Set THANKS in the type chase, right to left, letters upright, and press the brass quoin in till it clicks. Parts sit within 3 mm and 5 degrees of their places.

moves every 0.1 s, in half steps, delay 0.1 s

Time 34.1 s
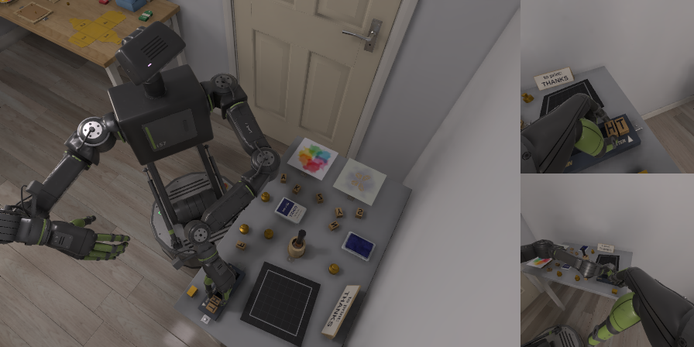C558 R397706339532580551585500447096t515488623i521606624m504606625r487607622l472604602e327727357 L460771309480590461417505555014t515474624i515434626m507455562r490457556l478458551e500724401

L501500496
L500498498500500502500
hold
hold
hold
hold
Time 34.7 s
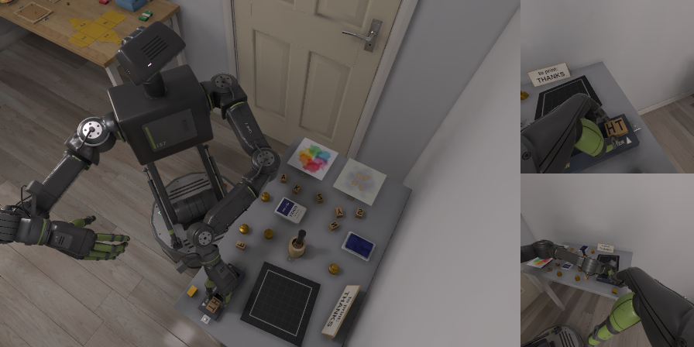C558 R397706339532580551585500447096t515488623i521606624m504606625r487607622l472604602e327727357 L460771308476590463417500555014t515474624i515434625m507455562r490457556l478458551e499724401

L502498502t500494499i501507498
Lt500499500i500501500
L501500504t500502500i500498500
Lt500503500i500496500
L500496502t500509500i500489500m500500502r500501502l500501501
L500490502t499514500i500486500m500502507r500501504l501502503
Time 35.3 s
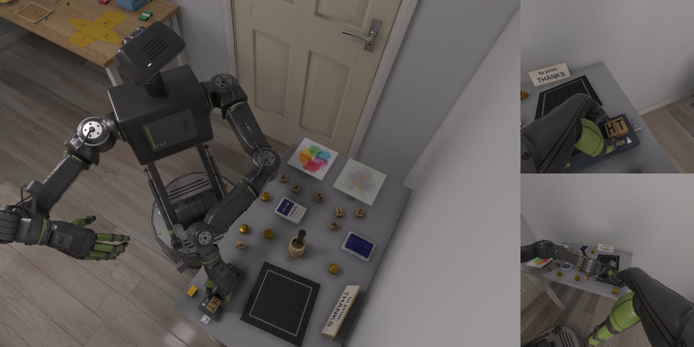C558 R397706339532580551585500447096t515488623i521606624m504606625r487607622l472604602e327727357 L460771309476590463417501555018t516477624i515431626m507455562r490457556l478458551e500724401

L500476502i500490500m500502508l501502506
L503460505t500504500m500502508r500501506
L514448513500496500500t500499500m500500505
L526446524498490500500m500499504r500500503l500500502e521480509
L543452538498480502500r500500502l500500502e530488515
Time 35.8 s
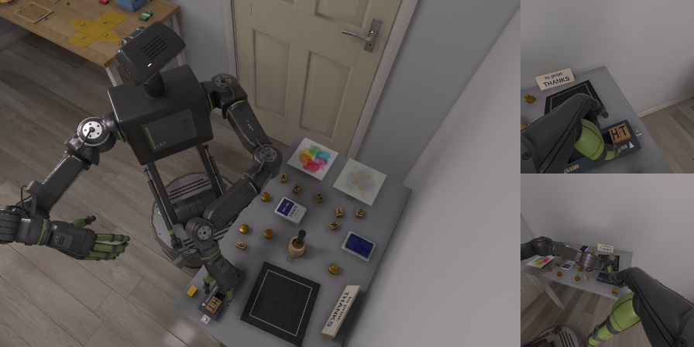C558 R397706339532580551585500447096t515488623i521606624m504606625r487607622l472604602e327727357 L462762310477590462415501553034t515487624i515420626m507457572r490459563l479460557e501721401

L557462547498470502500t500499500r500500502
L562472552498466502500r500500502
L561482552498464502500
L561490552496462501500r500500501
L561494552496462501500e528490520
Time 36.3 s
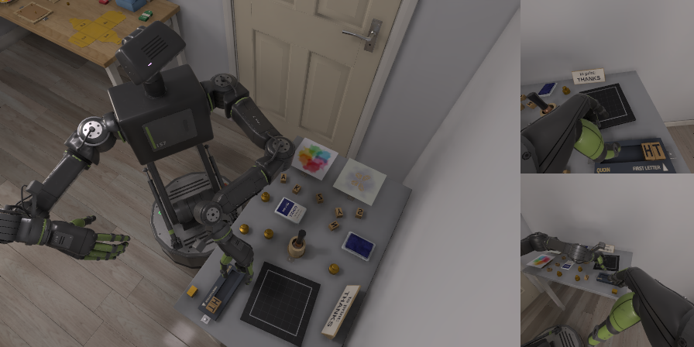C558 R397706339532580551585500447096t515488623i521606624m504606625r487607622l472604602e327727357 L477755322488588455404501527033t515486624i515420626m507456574r490459565l478460559e510718406

L562498552498462502500e528474520
Re502500498 L561496552498462502500e524462520
L558498553496462499500e521458519
L555498557496462499500e520460521
L553498560498462500500e518464520
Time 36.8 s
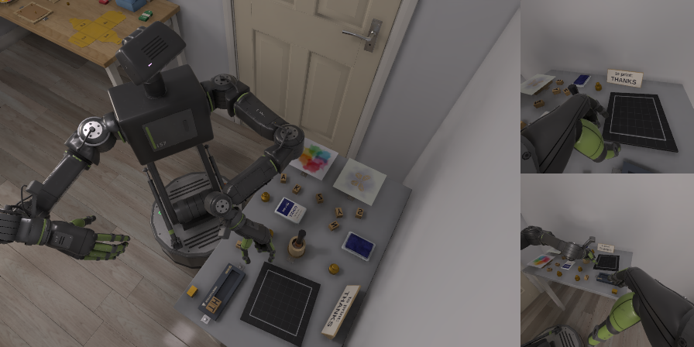C558 R397706339532580551585500447096t515488623i521606624m504606625r487607622l472604602e327727357 L494755335505586450400501492033t515486624i515420626m507456574r490459566l478460559e518711412

L548498561498462502500e514460519
L543500565498462500500e514458521
L541500568498462500500e512462521
L536498571498464500500e510462521
L531498574498464500500e506460520
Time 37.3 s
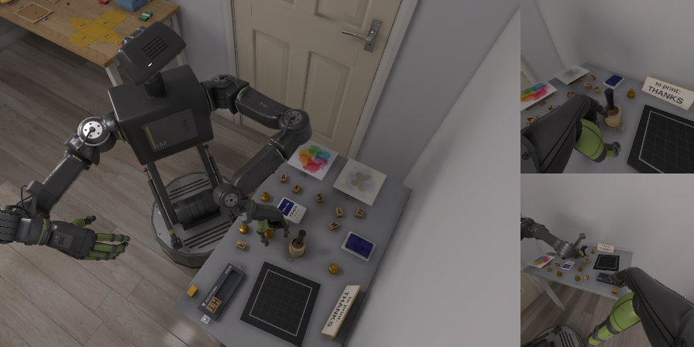C558 R397706339532580551585500447096t515488623i521606624m504606625r487607622l472604602e327728357 L507755353522585452410500457033t515486624i515420626m507456574r490459566l478460559e523700418

L525498575497462497500e503462517
L521500576497462497500e499462514
L516500577498462500500e495460513
L512500576498462500500e495460515
L506500577498462498500e491462512
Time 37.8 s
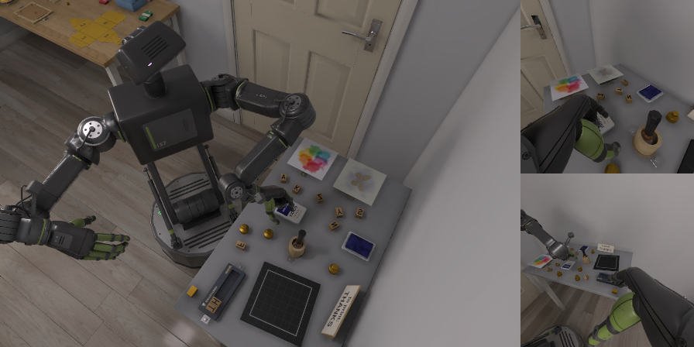C558 R397706339532580551585500447096t515488623i521606624m504606625r487607622l472604602e327727357 L514755373540583461430500429033t515486624i515420626m507456574r490459566l478460559e524689424

L502500578498462498500e489460512
L500500578498462500500e491466512
L500502578500462498500e503486513
L500504578500462498500e515500517
L502508578498462498500i500501500e518506520
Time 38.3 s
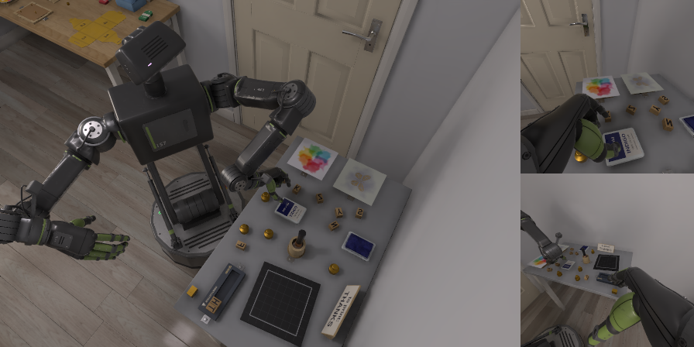C558 R397706339532580551585500447096t515488623i521606624m504606625r487607622l472604602e327727357 L515755395553581476459500409033t515486624i515420626m507456574r490459566l478460559e523681428

L501514580498464498500e522510523
L501518580500468498500e523512525
L501526570500478500500e520514521
L503532554500486500500
L501530533
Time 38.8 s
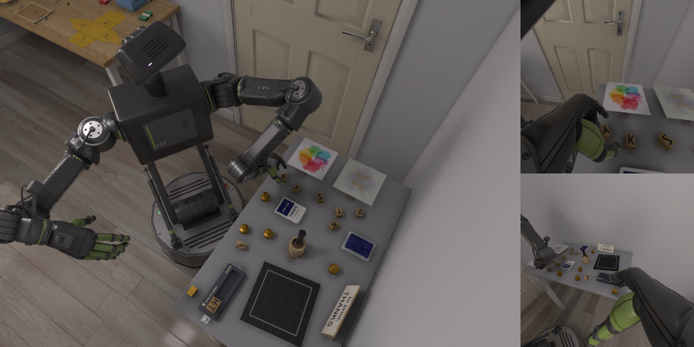C558 R397706339532580551585500447096t515488623i521606624m504606625r487607622l472604602e327727357 L516760415560580491485500401033t515486624i515420626m507456574r490459566l478460559e528683434

L501526515
L499516504500500500500
L500508502
hold
hold
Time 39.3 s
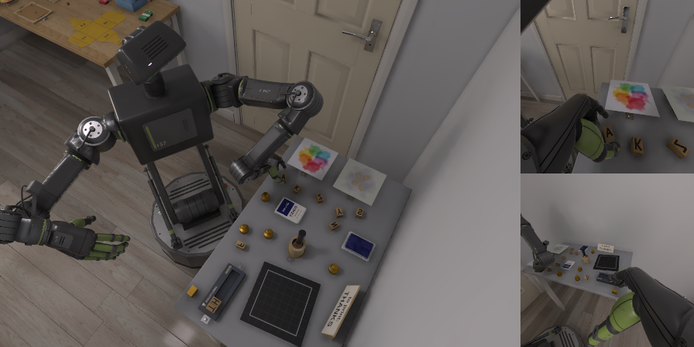C558 R397706339532580551585500447096t515488623i521606624m504606625r487607622l472604602e327727357 L516765418560580492487500401033t515486624i515420626m507456574r490459566l478460559e530687433

hold
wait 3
L501508506t500495500i500505500
L500518510
L500526510500502500500i500506500
L498528508t500496500i500506500
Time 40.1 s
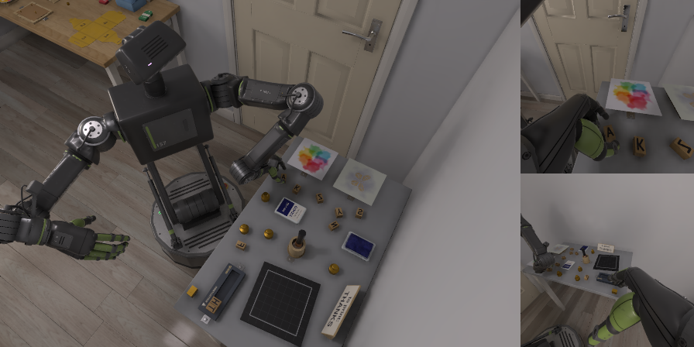C558 R397706339532580551585500447096t515488623i521606624m504606625r487607622l472604602e327727357 L516768419560580492487500401027t515482624i515425626m507456574r490459566l478460559e530688433

L499524506t500496500i500506500
L499518504i500506500
L502512502500500500500t500496500i500506500
L502508502t500496500i500506500
Lt500496500i501506500
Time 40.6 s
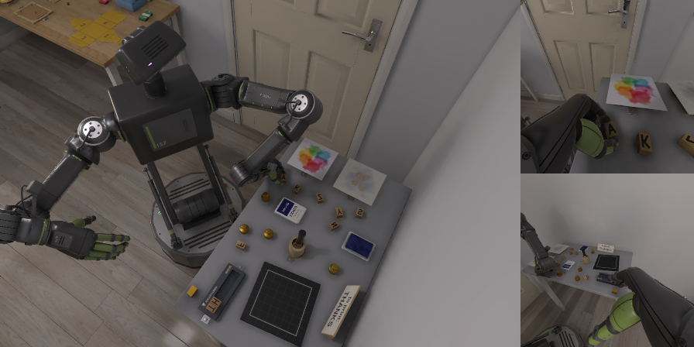C558 R397706339532580551585500447096t515488623i521606624m504606625r487607622l472604602e327727357 L516774420560580492486500401018t515478624i515433626m507456574r490459566l478460559e530692431

Lt500499500i500503499
Lt500495499i501506498m500500499
Lt500490498i501510497m500500497r500500497l501500498
Lt501487497i502512497
Lm500500497r500500497l501500497
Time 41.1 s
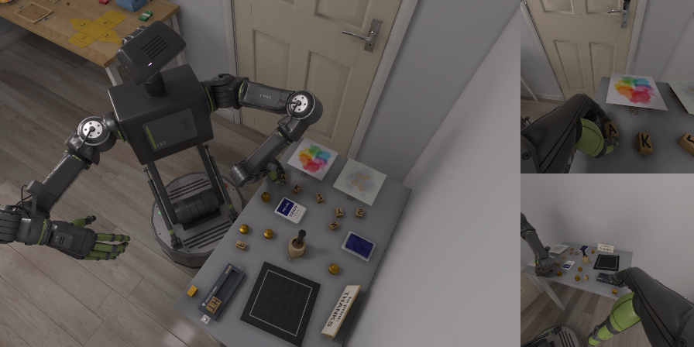C558 R397706339532580551585500447096t515488623i521606624m504606625r487607622l472604602e327727357 L516774420560580492486500401015t515476624i515436625m507456572r490459564l479460558e530692430

Lt501487497i502512497m500500497r500500497
Lm500500497l501500498
L500496502m500500497r500500497l500500498
L500480502
L498462500500502500500i501513496m500500497r500499497l500500498
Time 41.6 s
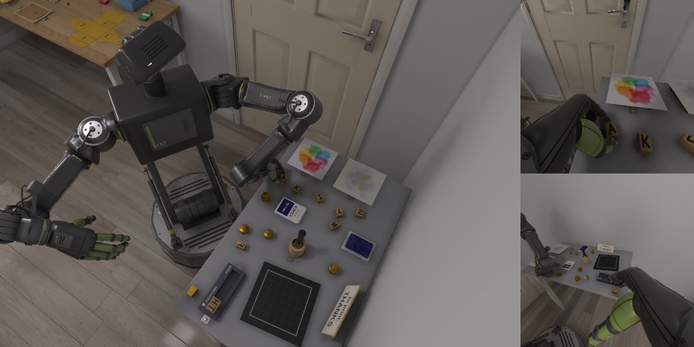C558 R397706339532580551585500447096t515488623i521606624m504606625r487607622l472604602e327727357 L516773420560580492486500401015t515476624i516436626m507456568r490460560l479460555e530692431

L492452488500506500500
L485452472500512500500m500500497r500499497l500499498
L477458456502522498500
L471470445502532498500m500499497r500499498l500499498
L470480440502536498500e458480458
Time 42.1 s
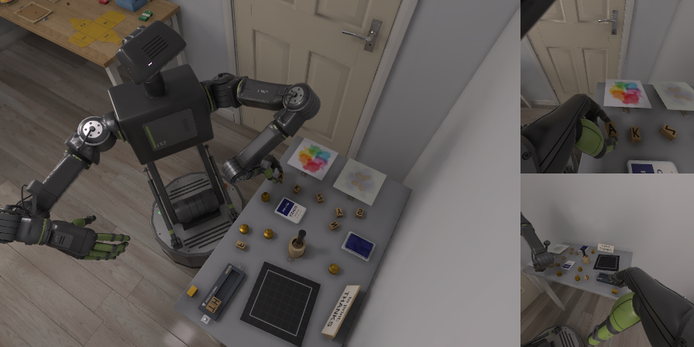C558 R397706339532580551585500447096t515488623i521606624m504606625r487607622l472604602e327727357 L512762412558580485474501404015t515476624i515436626m507456564r490459557l478459552e527686430

L469486442502536498500e450472459
L471490443502536498500e447468462
L473494443502538498500e456478468
L471498443500538500500
L471498443500536500500
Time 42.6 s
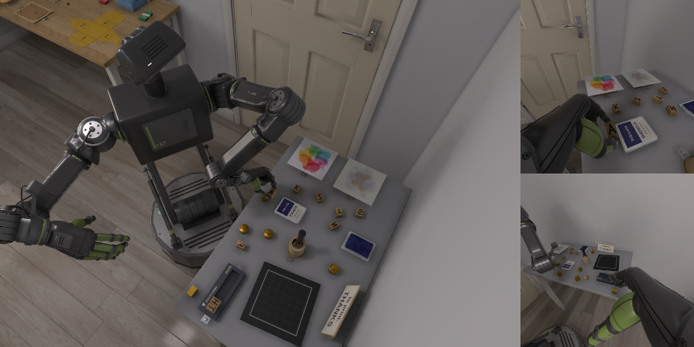C558 R397706339532580551585500447096t515488623i521606624m504606625r487607622l472604602e327727357 L503759395551580468442504418015t515476624i515436626m507455563r490458556l478459551e514679419

L473498443502536498500
L473498443502538498500
L471498443500538498500
L473498443500536498500e485508485
L473498443500536498500
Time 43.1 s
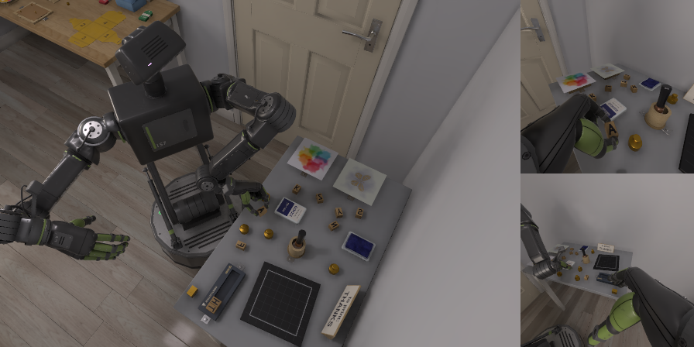C558 R397706339532580551585500447096t515488623i521606624m504606625r487607622l472604602e327727357 L495759378538580454418506443015t515476624i515436626m507455563r490458556l478459551e507679414

L473498443500538498500
L473498443500538498500
L474498441498536498500
L474498441498536498500e497510493
L473498443500538498500e508524493
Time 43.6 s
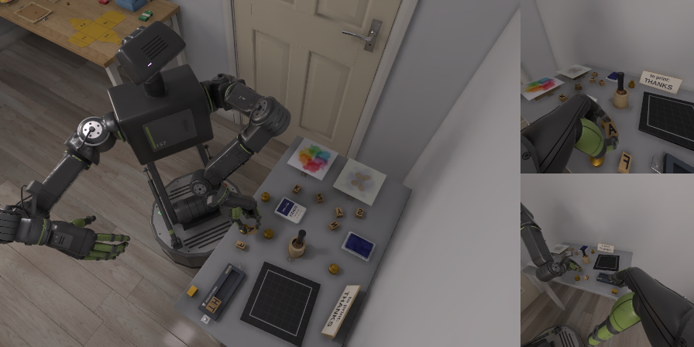C558 R397706339532580551585500447096t515488623i521606624m504606625r487607622l472604602e327727357 L487760361522580444404509474015t515476624i515436626m507455563r490458556l478459551e503680411

L476498442500538498500e521534496
L476496442498536498500e523538497
L476496442498536498500e519534498
L474496441498536498500e517532497
L474498439498536498500e513522499
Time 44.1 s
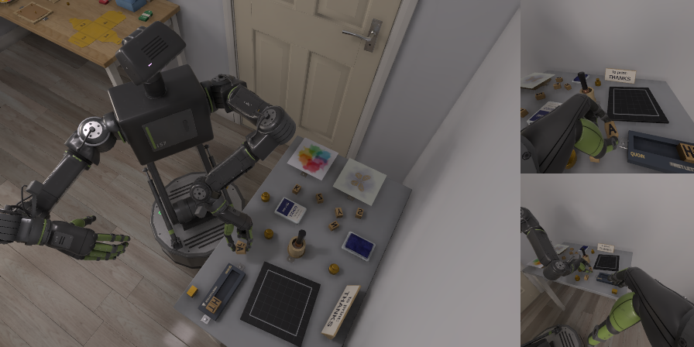C558 R397706339532580551585500447096t515488623i521606624m504606625r487607622l472604602e327728357 L478759344503580440401511509015t515476624i515436626m507455563r490458556l478459551e507688409

L476498440498536498500
L476498440498538498500
L474498439498538498500
L473500437498534500500
L471504436498530500500
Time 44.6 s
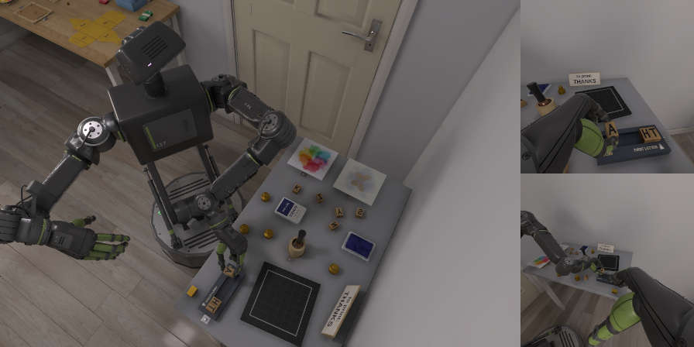C558 R397706339532580551585500447096t515488623i521606624m504606625r487607622l472604602e327727357 L470760327485580442410514542015t515476624i515436626m507455563r490458556l478459551e508691409

L475512446498522500500
L480520459498514500500
L489522477
L496518491
L500512500
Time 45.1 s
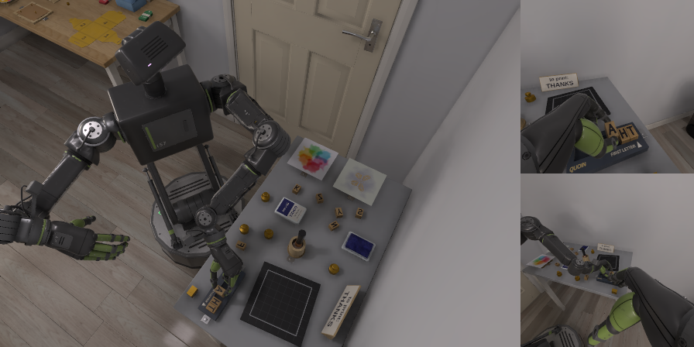C558 R397706339532580551585500447096t515488623i521606624m504606625r487607622l472604602e327727357 L464764315477579444417514554015t515476624i515436626m507455563r490458556l478459551e504697404

L500504502
L500500502
hold
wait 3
L502500502
L500504500498500502500
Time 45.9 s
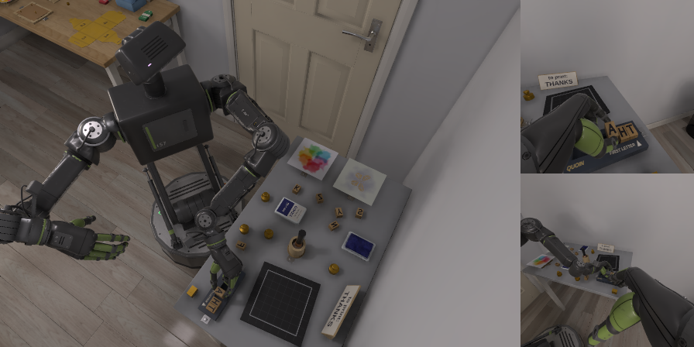C558 R397706339532580551585500447096t515488623i521606624m504606625r487607622l472604602e327727357 L464766315477579443417514554015t515476624i515436626m507455563r490458556l478459551e504698404

L498508500497500503500
L498510500
L500508498500500502500
L500508500
L500508502
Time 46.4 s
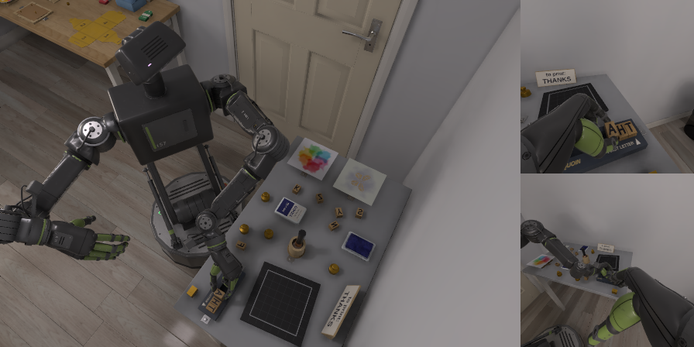C558 R397706339532580551585500447096t515488623i521606624m504606625r487607622l472604602e327727357 L464769314475578443417513554015t515476624i515436626m507455563r490458556l478459551e504701403

L499506504
L497502505
L495500505501500504500
L500500502506500511500
L502502498511502517500
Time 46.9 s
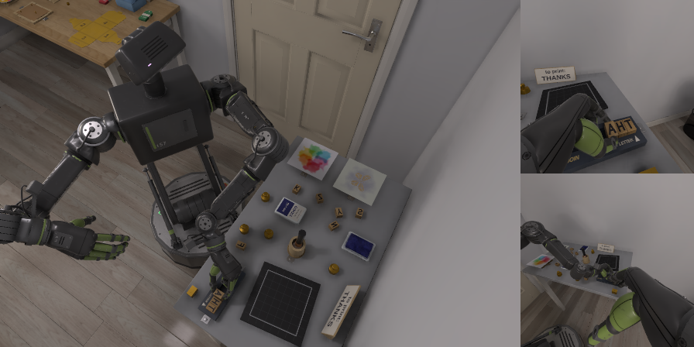C558 R397706339532580551585500447096t515488623i521606624m504606625r487607622l472604602e327727357 L463770314474578443416511554015t515475624i515435626m507455563r490458556l478459551e503702403

L503502495512502519500
L503502495511500517500
L503500497
hold
L500498500
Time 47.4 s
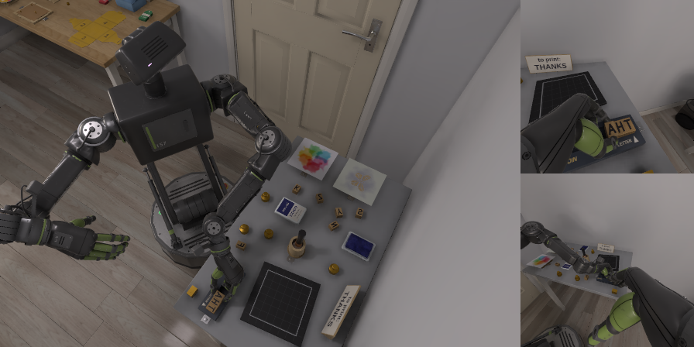C558 R397706339532580551585500447096t515488623i521606624m504606625r487607622l472604602e327727357 L463771313464579450416496554015t515475624i515436626m507455562r490458556l478459551e506703404

hold
Lt502488497r499499500l500499500
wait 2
L500500502t501493499i501507498
Lt500499500i500501500r501500500l500501500
Lt500502500i500498500
Lt500504500i500496500
L502496502t500508500i500489500m500500502r500501501l501500501
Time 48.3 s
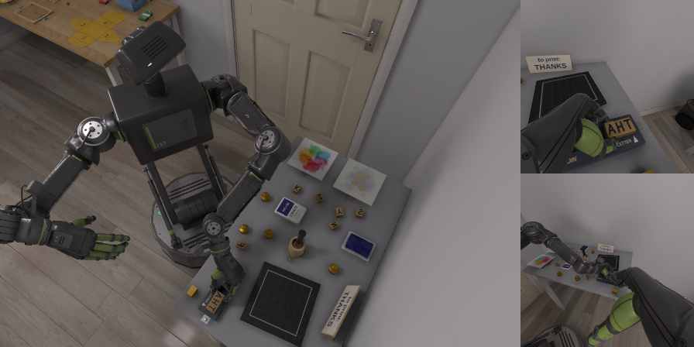C558 R397706339532580551585500447096t515488623i521606624m504606625r487607622l472604602e327727357 L463772313464579450416496554017t515477624i515435626m507455562r490457556l478459551e505703404

L501490504i500488500m500501506r500502504
L501476504t500502500m500502507l501501505
L503464505i500498500m499502508r500501507l500501503e503476507
L509458516500498500500m499500506l500501506e508466512
L516460532500496500500i500502500l500501504
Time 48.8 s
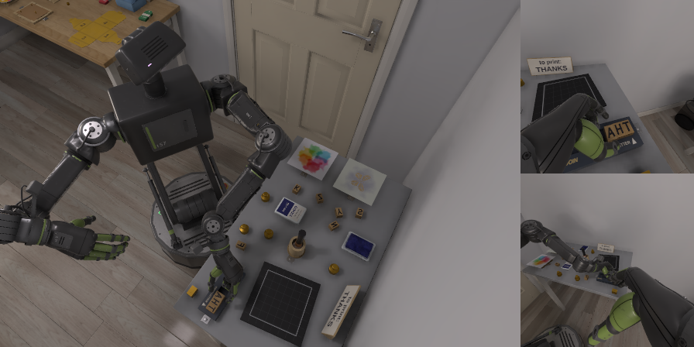C558 R397706339532580551585500447096t515488623i521606624m504606625r487607622l472604602e327727357 L463767313464579450416496554028t515483624i515422626m507457570r491459561l478460555e506700405

L529464555500488500500r499500502l501501504
L541472574502480498500m500500501r500500502
L547480586502476498500
L548488590502472498500
L550494592502470498500e529478537
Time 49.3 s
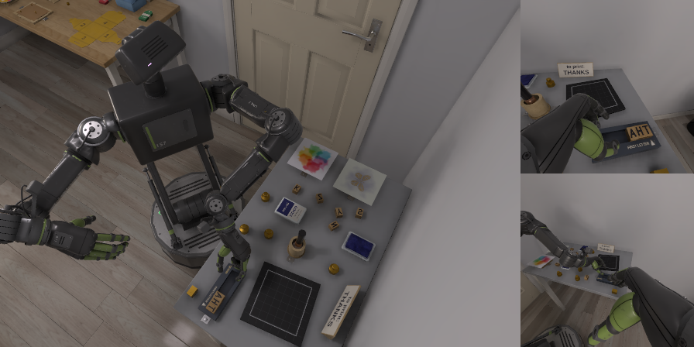C558 R397706339532580551585500447096t515488623i521606624m504606625r487607622l472604602e327727357 L472759328472579446410497543027t515482624i515424626m506456574r490459566l479461559e514691413

L550498590502470498500
L557500588502470498500
L564500585504470499500
L571500579504470499500
L577500570504470499500e531494546
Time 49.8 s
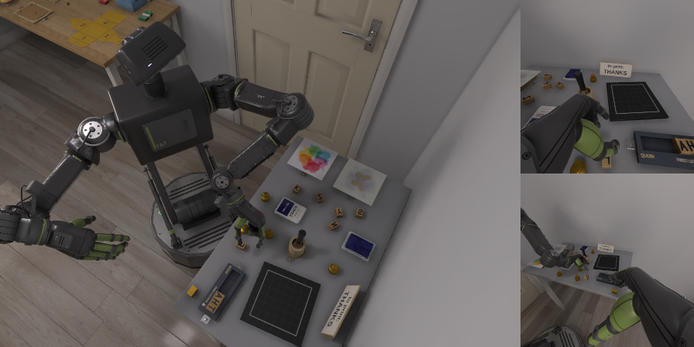C558 R397706339532580551585500447096t515488623i521606624m504606625r487607622l472604602e327728357 L487759351488581442401497516027t515482624i515424626m506457574r491459566l479461560e523688424

L584500559504470499500e531496547
L588498547502470498500e532500550
L594500538502470498500e530504549
L598500529504470499500
L598498519504470499500e526520540
